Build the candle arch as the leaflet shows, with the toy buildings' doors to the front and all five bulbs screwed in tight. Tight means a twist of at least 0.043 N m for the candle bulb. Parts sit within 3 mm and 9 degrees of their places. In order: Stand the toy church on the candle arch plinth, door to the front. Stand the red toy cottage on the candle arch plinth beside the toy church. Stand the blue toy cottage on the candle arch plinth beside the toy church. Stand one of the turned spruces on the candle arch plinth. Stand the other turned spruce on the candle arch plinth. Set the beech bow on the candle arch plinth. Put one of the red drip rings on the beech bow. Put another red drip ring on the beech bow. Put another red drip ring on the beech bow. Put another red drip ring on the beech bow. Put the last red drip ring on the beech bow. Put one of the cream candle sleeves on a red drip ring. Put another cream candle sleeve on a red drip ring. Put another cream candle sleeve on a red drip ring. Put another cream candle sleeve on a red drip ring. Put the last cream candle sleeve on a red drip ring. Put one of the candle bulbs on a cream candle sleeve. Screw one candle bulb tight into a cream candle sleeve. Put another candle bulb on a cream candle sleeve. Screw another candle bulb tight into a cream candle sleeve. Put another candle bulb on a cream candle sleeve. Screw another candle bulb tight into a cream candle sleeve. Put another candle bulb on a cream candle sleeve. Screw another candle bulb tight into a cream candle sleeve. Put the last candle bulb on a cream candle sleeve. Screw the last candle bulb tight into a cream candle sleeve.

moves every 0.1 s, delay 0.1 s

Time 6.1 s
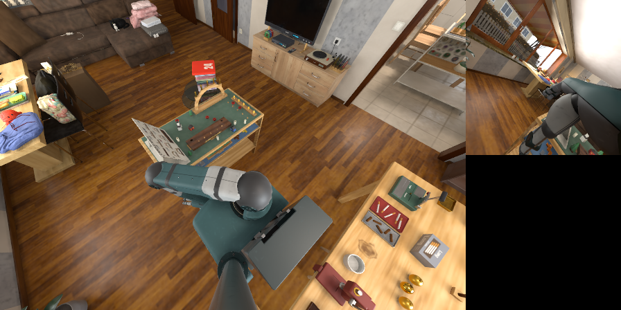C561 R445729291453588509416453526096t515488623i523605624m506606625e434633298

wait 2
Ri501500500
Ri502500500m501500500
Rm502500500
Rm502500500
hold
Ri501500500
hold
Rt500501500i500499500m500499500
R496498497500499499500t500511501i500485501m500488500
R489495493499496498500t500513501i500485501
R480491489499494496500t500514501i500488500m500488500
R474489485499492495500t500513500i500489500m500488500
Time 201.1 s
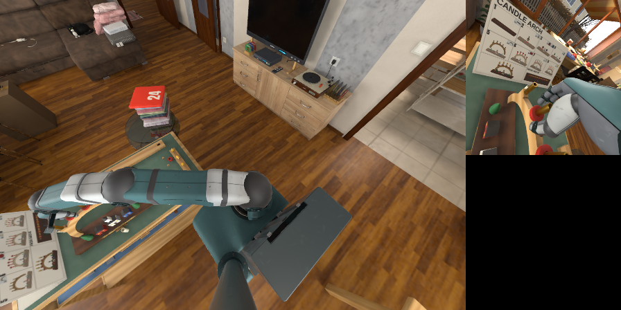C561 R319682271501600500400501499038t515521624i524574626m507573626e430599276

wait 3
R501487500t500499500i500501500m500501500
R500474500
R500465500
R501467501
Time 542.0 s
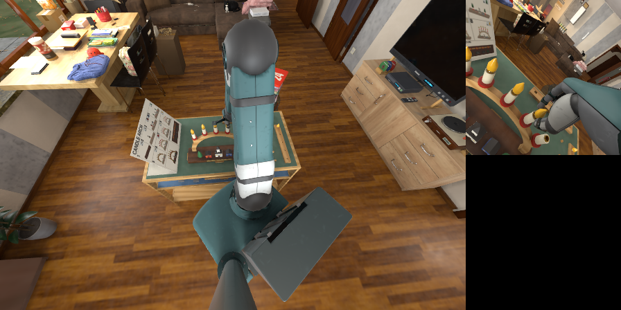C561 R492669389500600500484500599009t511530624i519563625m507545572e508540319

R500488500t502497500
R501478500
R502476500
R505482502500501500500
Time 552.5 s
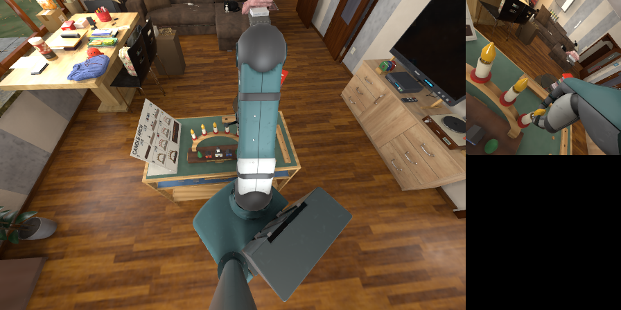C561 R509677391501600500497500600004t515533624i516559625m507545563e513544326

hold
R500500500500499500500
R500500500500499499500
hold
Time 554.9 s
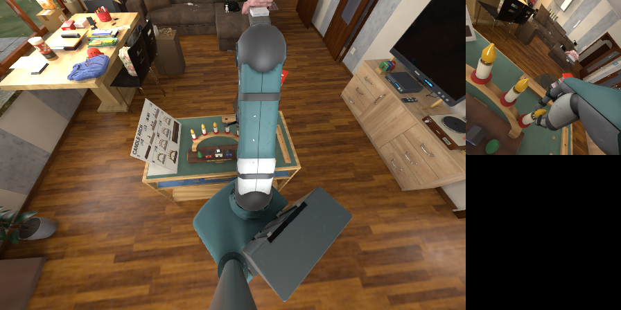C561 R509677390501600500497500600002t510534625i522557626m507545569e514543326

Rt508515495
hold
Rt501500499i498501500
Rt500497499i499504500
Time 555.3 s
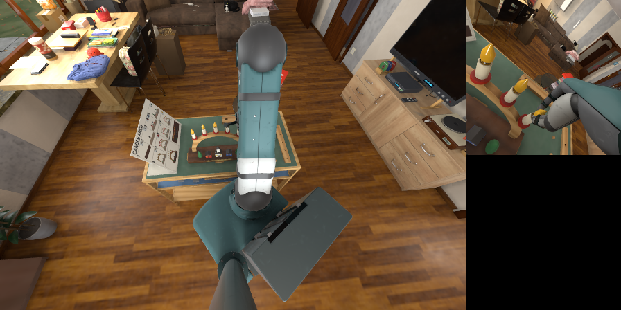C561 R509677390501600500497500600004t516533625i516559626m507545569e514544326

Rt500496499i499505500
Rt497497500i502503500
Rt492500500i507501500
Rt488504500i512497500
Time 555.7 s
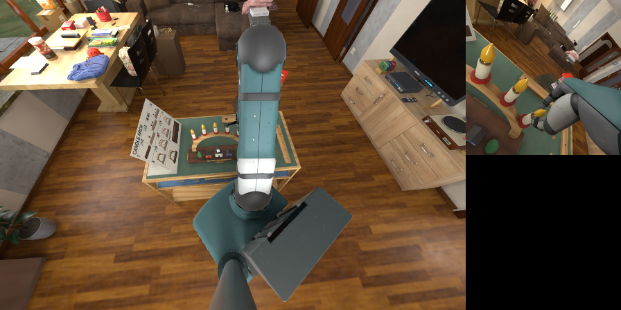C561 R509677390501600500497500600010t516529624i516563626m507545570e514544326

Rt488507500i511494500
Rt494508500i505493500
Rt503510499i498490498
Rt510513498i494487496
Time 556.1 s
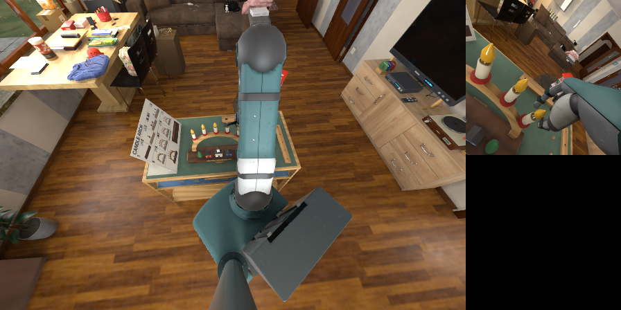C561 R509677390501600500497500600002t502534624i529558626m507545570e514544326

Rt511512497i494487495
Rt511507499i495491497
Rt511507498i495491496
Rt512508498
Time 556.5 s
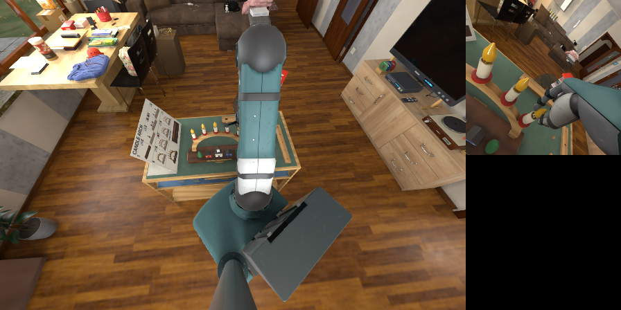C561 R509677390501600500497500600000t505538624i525555626m507545570e514544326

Rt512510496i496490495
Rt511512496i496489495
Rt511513495i496488495
Ri497487495
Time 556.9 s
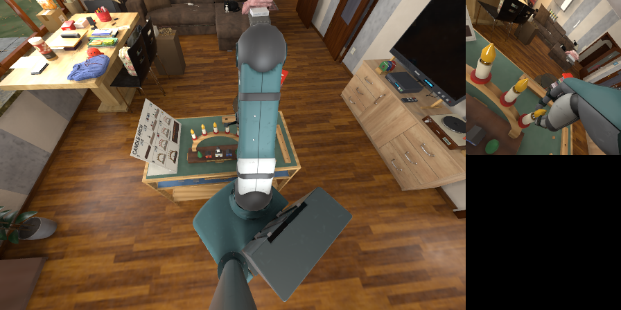C561 R509677390501600500497500600003t510534624i521557626m507545570e514544326

Rt508515495
hold
R500500500t501499499i498503500
Rt501496499i499506500
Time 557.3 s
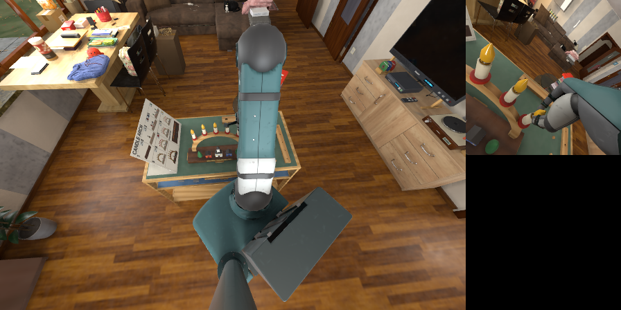C561 R509677390501600500497500600005t516532625i516558626m507545570e514544326

Rt499496499i500505499
Rt494498500i505502500
Rt489502500i510498500
Rt487506500i511494500
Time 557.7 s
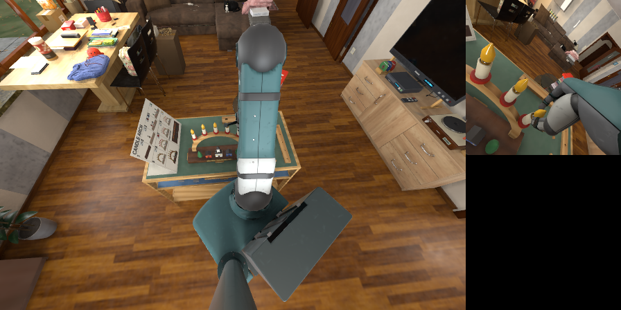C561 R509677391501600500497500600011t514529624i517564625m507545570e514544326

Rt492507500i508493500
Rt500509500i501492499
Rt508512499i496489497
Rt511513498i494487496
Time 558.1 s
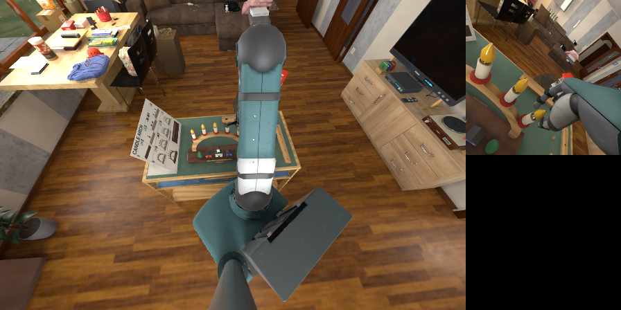C561 R509677390501600500497500600000t503535624i528556625m507545570e514544326

Rt512508499i495491497
Rt511507498
R500501500t511508498i495491496
Rt511510496i495490495
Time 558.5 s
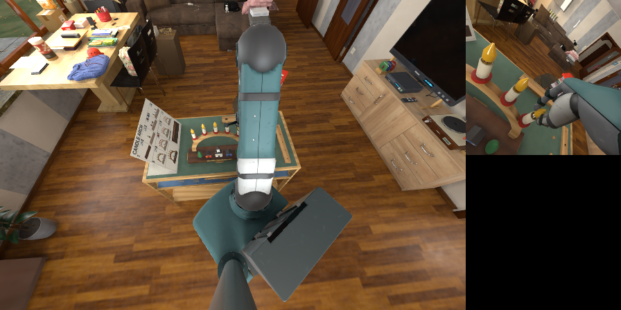C561 R509676391501600500497500600000t507537625i525555626m507545570e514544326

hold
Rt510513495i496489495
Rt510514495i497488495
hold
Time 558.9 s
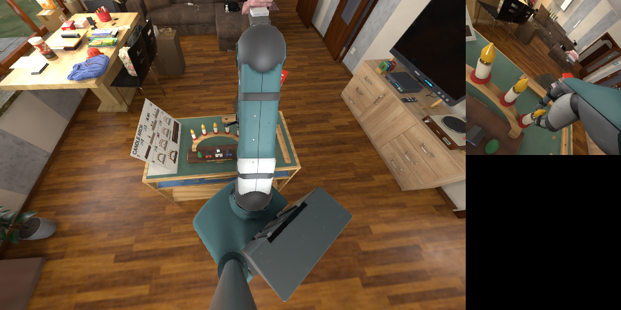C561 R509677391501600500497500600003t511533624i521557626m507545570e514544326

Ri499487495
Rt502500500i497502500
Rt501497499i498505500
Rt500496500
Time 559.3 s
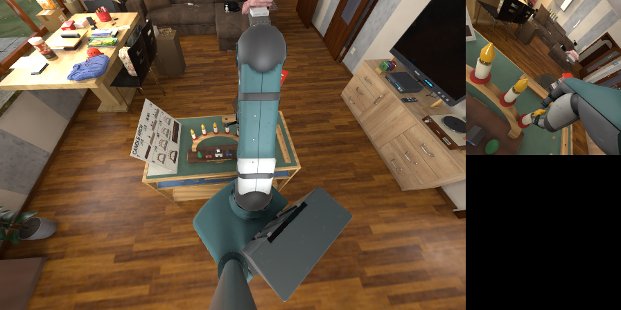C561 R509677391501600500497500600005t516532625i516560626m507545570e514544326

Rt496497500i503503500
Rt491500500i508500500
Rt488504500i512496500
Rt489507500i510494500
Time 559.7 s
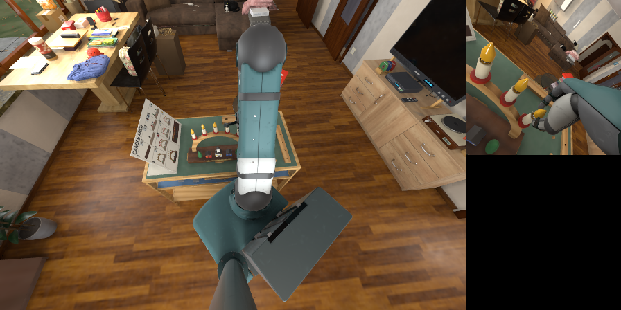C561 R509677390501600500497500600011t512529624i519563626m507545570e514544326

Rt496508499i504492499
Rt505511499i497489498
Rt510513498i493487496
Rt512508499
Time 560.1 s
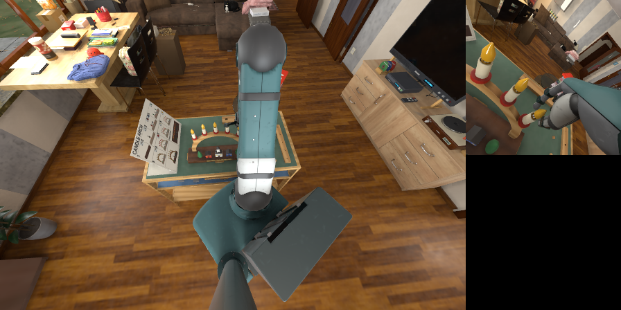C561 R509677391501600500497500600000t504537624i527555625m507545570e514544326

Ri495491496
Rt512508498i496491496
Rt511510497
Rt511511496i496490495
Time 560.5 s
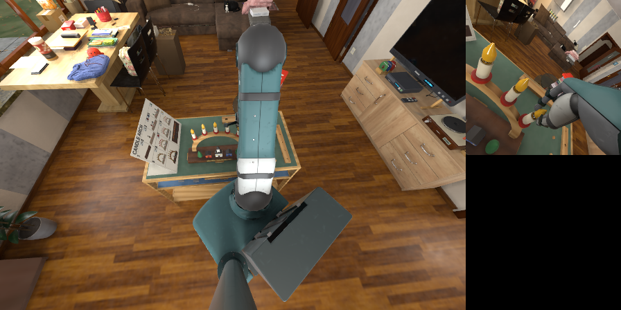C561 R509677391501600500497500600000t507536625i524556626m507545570e514544326

Rt511512495i496489495
Rt510513495i496488495
Ri497487495
Rt507515495
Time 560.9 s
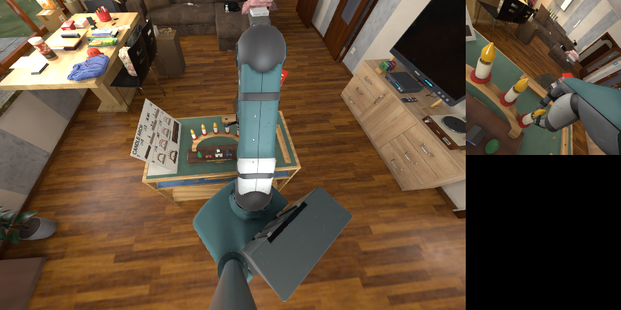C561 R509677390501600500497500600004t513533624i519558626m507545570e514544326

Rt502501499i498501500
Rt501498499i500503500
Rt500496500i499505500
R500500500t498497500i501503500
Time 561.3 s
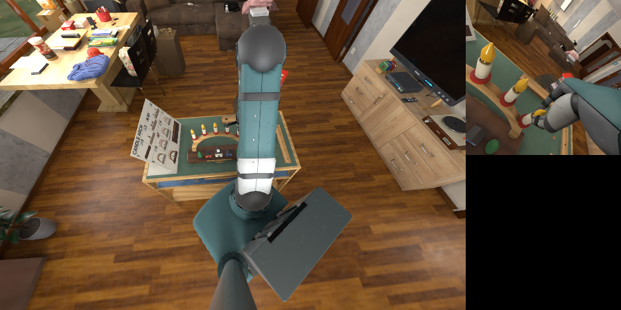C561 R509677391501600500497500600007t516531624i516561626m507545570e514544326

Rt493499500i506501500
Rt488503500i511497500
Rt488506500i512494500
Rt493508499i506493499
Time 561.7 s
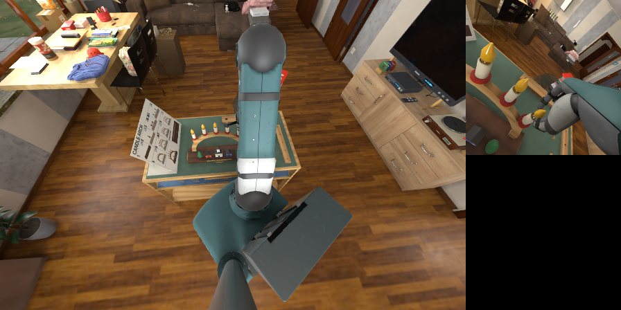C561 R509677391501600500497500600010t509529624i522563626m507545570e514544326

Rt502510499i500491498
Rt509512498i494488496
Rt511513498i494487496
Rt511507499i495491497
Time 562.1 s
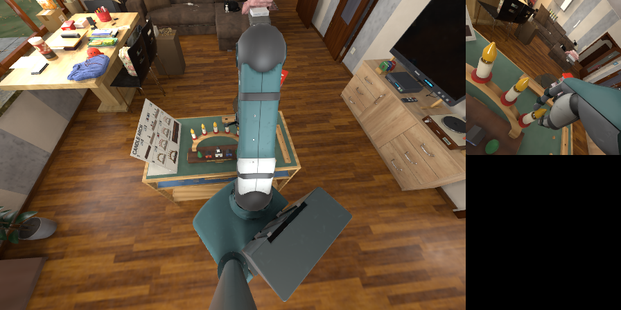C561 R509677391501600500497500600000t505538624i527554625m507545570e514544326

Rt511507499
Rt511508498i495491496
Rt511510496
Rt511511496i495490495
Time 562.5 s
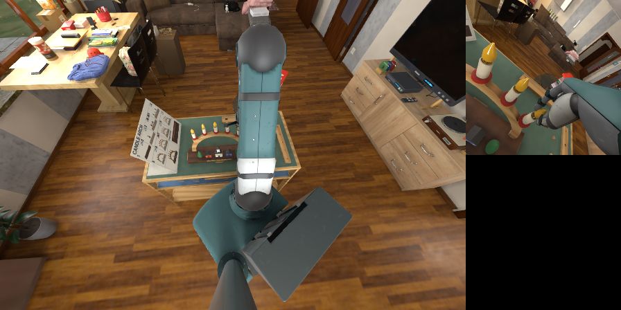C561 R509677391501600500497500600000t507536625i524555626m507545570e514544326

Rt511513495
Rt510514495i497488495
Ri498487495
Rt507516495
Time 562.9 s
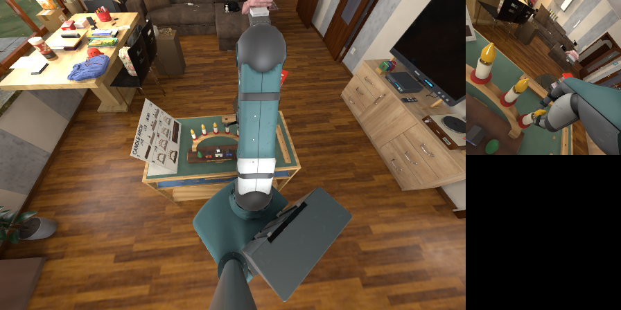C561 R509677391501600500497500600004t513533624i519558626m507545570e514544326

Rt501499499i498502500
Rt500496499i499505500
Ri500505500
R500501500t495498500i504503500
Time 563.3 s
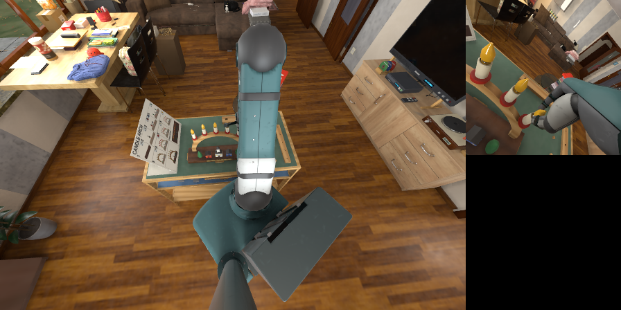C561 R509677391501600500497500600007t516531624i515561626m507545570e514544326

Rt490502500i510499500
R500500500t487505500i512495500
Rt490507500i509493500
Rt498508500i502492499
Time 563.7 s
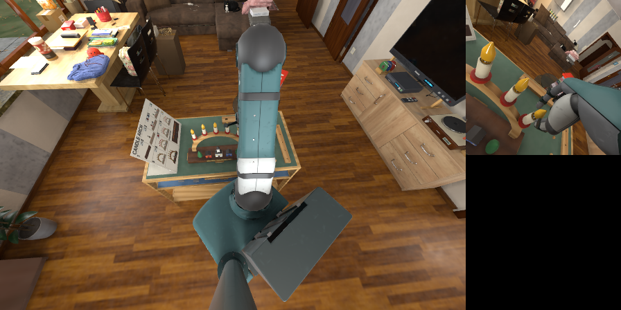C561 R509677391501600500497500600008t507531624i525562626m507545570e514544326

Rt506511499i496489497
Rt511513498i493487496
Rt512508499i495491497
hold
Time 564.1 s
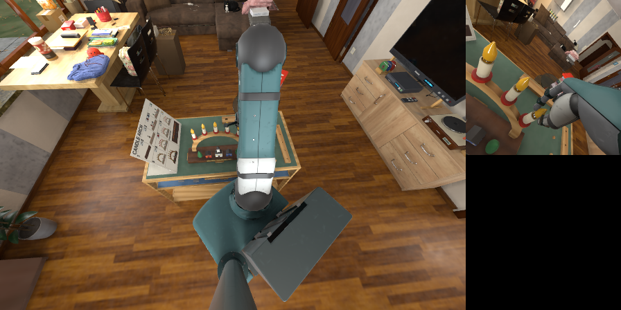C561 R509677390501600500497500600000t505538624i526554625m507545570e514544326

Rt511508498i496491496
Rt511509497
Rt511511496i495490495
Rt511512495
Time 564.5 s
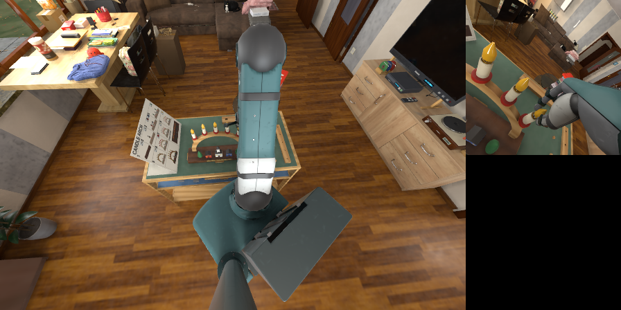C561 R509677391501600500497500600000t508535625i524556626m507545570e514544326

Ri496488495
Rt509514495i497487495
hold
Rt502500500i497502500
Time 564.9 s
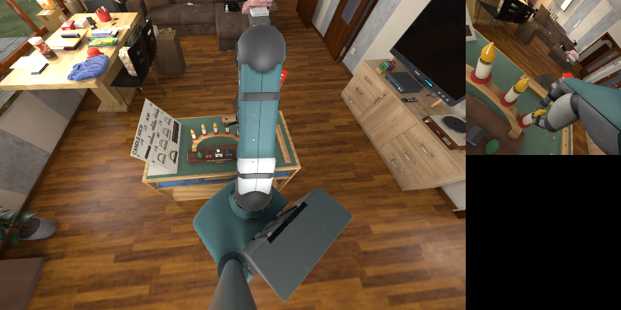C561 R509677390501600500497500600004t514532625i518558626m507545570e514544326

Rt501497499i499504500
Rt500496499i499505499
Rt497497499i502503499
Rt492500500i507501500
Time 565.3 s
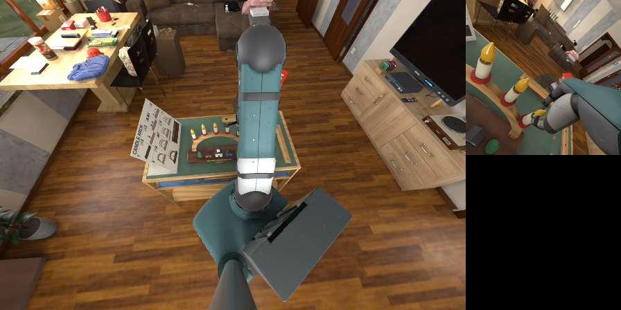C561 R509677390501600500497500600009t516530624i516562625m507545570e514544326

Rt487504500i511497500
Rt488507500i511494500
Rt494508500i505493500
Rt503510499i498490498
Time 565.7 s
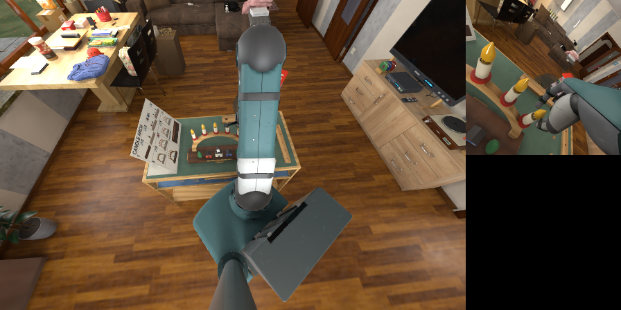C561 R509677390501600500497500600006t504532624i527560625m507545570e514544326

Rt510512498i494487496
Rt511512498i494487496
Rt512507499i496491497
Ri496491497
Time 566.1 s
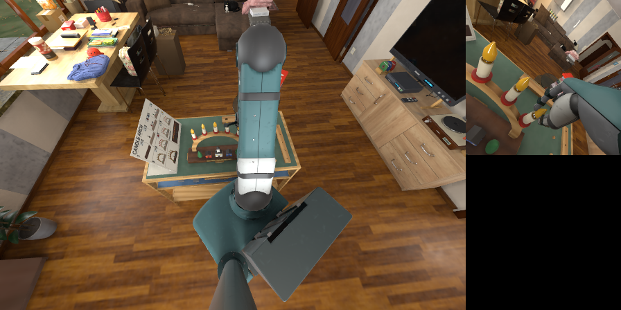C561 R509677391501600500497500600000t505538624i526554625m507545570e514544326

Rt512508498i495491496
R500501500t512510496i495491495
Rt512512496i495490495
Rt511513495
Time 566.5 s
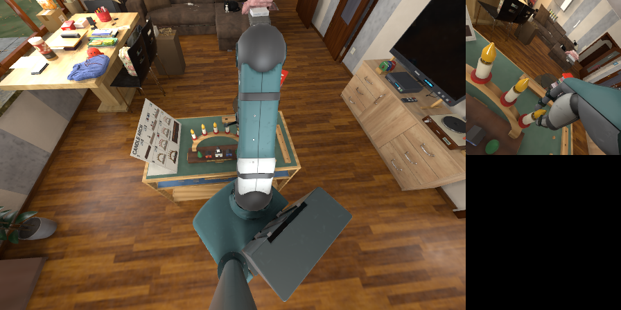C561 R509677391501600500497500600001t508535625i522556626m507545570e514544326

Rt510514495i497488495
hold
hold
Rt501499499i499503500
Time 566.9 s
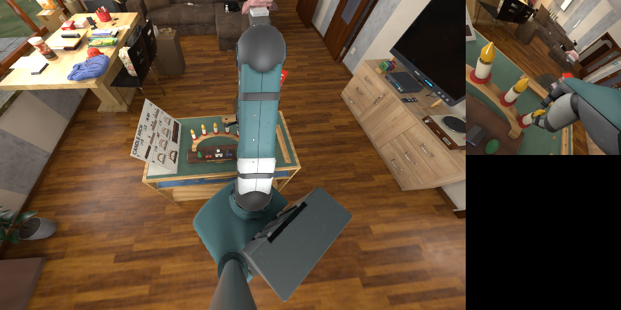C561 R509677391501600500497500600004t515533624i517559625m507545570e514544326

Rt501496499i499505500
Rt499496500i500505500
Rt494498500i505502500
Rt489502500i510498500
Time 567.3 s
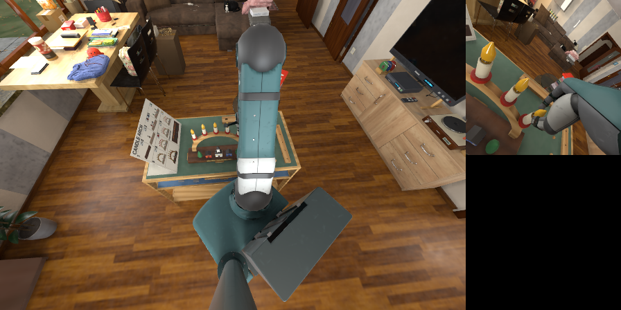C561 R509677390501600500497500600009t516530624i516563625m507545570e514544326

Rt488506500i512494500
Rt492507500i508493500
Rt500509500i501492499
Rt507512499i495488497
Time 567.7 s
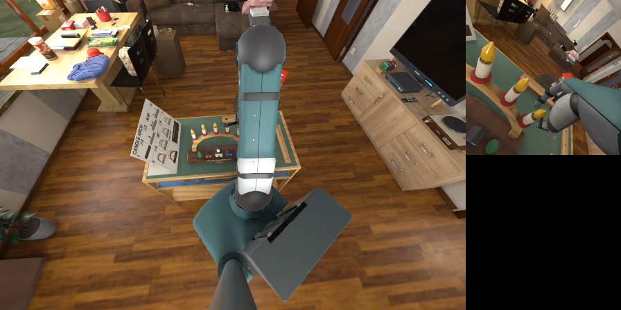C561 R509677390501600500497500600003t503533624i528559626m507545570e514544326

Rt511513497i493487495
Rt512507499i495491497
Rt511507498
Rt511508498i496491496
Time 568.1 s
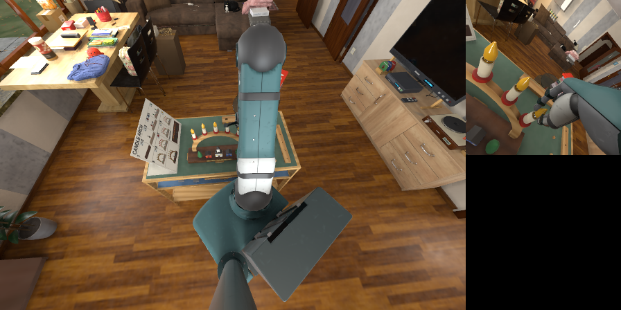C561 R509677391501600500497500600000t506538624i525555625m507545570e514544326

Rt510510497i495490495
Rt510511496
Rt510512495i495489495
Rt510513495
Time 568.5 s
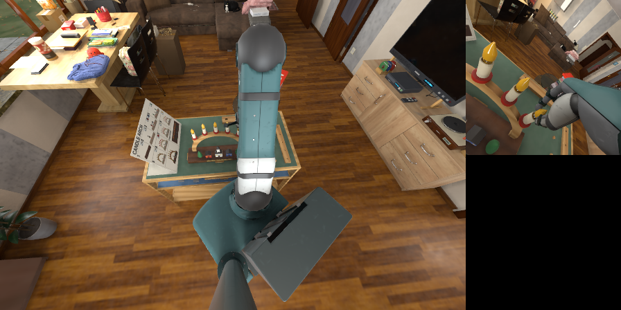C561 R509677390501600500497500600002t510535625i522557626m507545570e514544326

hold
Rt507516494
Rt501500499i499501500
Rt500496500i498504500
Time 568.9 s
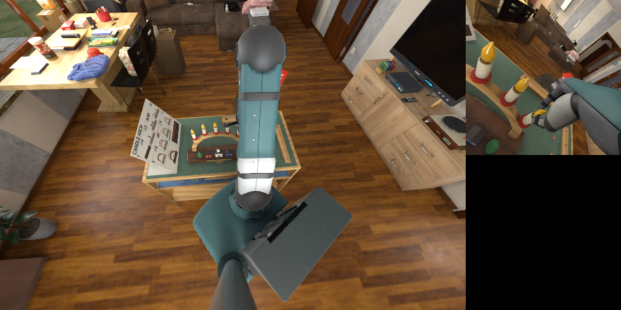C561 R509677390501600500497500600004t516533624i517559626m507545570e514544326

R500500500t499496500i499505500
Rt496497500i503503500
Rt490501500i508500500
Rt487504500i511496500
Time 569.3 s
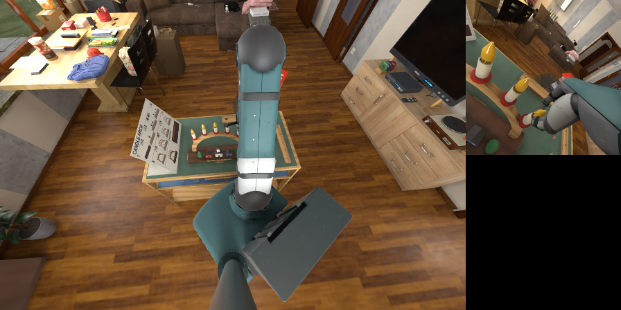C561 R509677391501600500497500600010t515529624i516563626m507545570e514544326

Rt489507500i510494500
Rt497508499i504493499
Rt505511499i497489498
Rt510513498i493486496
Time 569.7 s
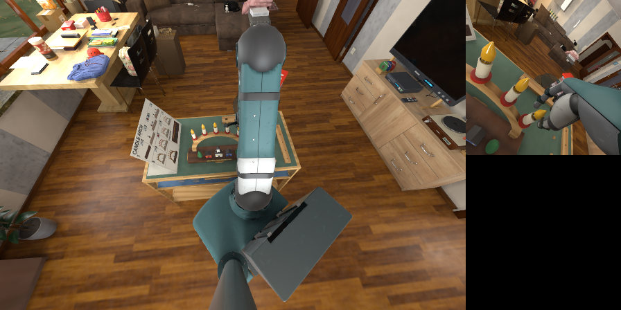C561 R509677391501600500497500600002t502535624i529558626m507545570e514544326

Rt512508499i495490497
hold
Rt512508498i496491496
Rt511509497i495491495
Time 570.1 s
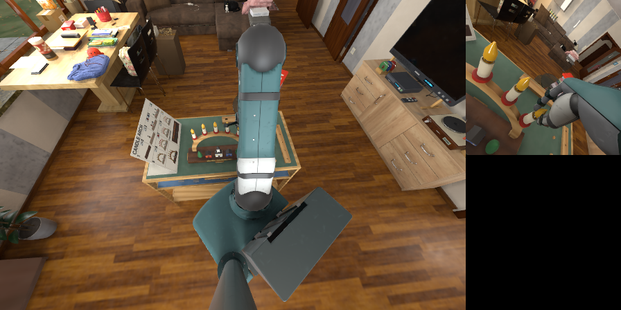C561 R509677391501600500497500600000t507537625i525554626m507545570e514544326

Rt511510496i495490495
Rt510512496i495489495
Rt509513495
Rt508515495i497487495
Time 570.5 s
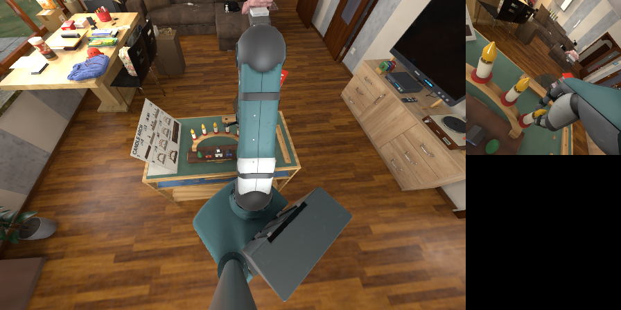C561 R509677390501600500497500600003t511534625i521558626m507545570e514544326

Rt507515494
Rt502500499i498501500
Rt501498499i500503500
Rt500496500i499505500
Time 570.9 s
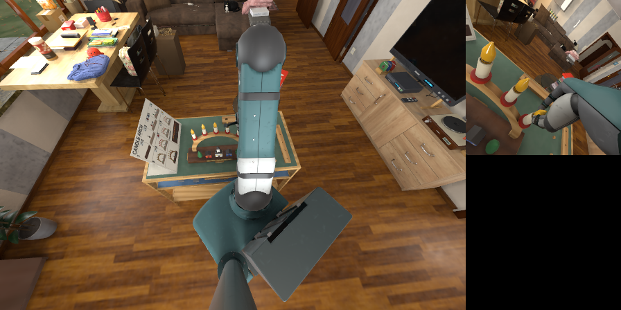C561 R509677391501600500497500600005t516532624i516559626m507545570e514544326

R500500500t498497500i502504500
Rt493499500i506501500
Rt488503500i511497500
Rt488506500i511494500
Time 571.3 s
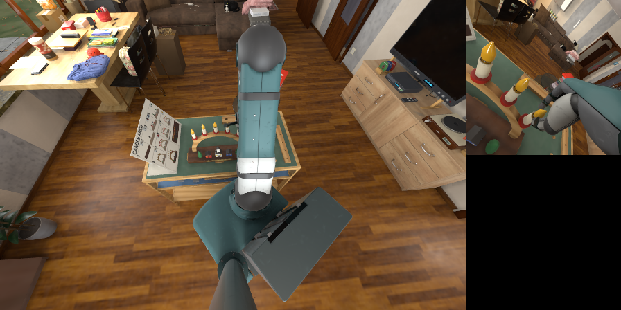C561 R509677391501600500497500600011t514529624i518564626m507545570e514544326

Rt493507499i506493499
Rt501510499i499491498
Rt509512498i495488496
Rt511513498i494487496
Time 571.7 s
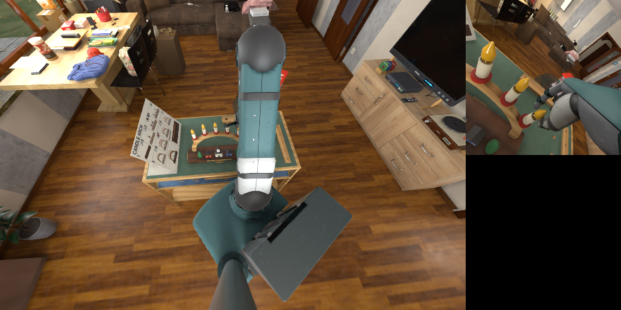C561 R509677391501600500497500600000t503536624i527556625m507545570e514544326

Rt511507499i495491497
Rt511507499
Rt511508498
Rt511510497i496491496
